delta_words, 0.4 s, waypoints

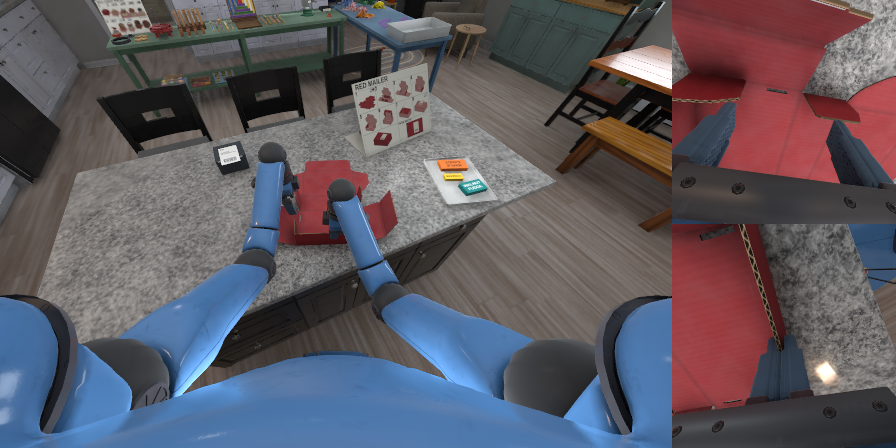R -7 681 433, -10 100 0, 0 0 -100, 4. L -163 633 555, 9 99 11, -8 -10 99, 94. Base. Head 0 55. Camera 1758, 0 82 58, 100 0 0

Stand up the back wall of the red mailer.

R down 15 away 3 cw 1 close 3 L left 1 down 5 away 66 tipnear 5 cw 1 tipleft 4
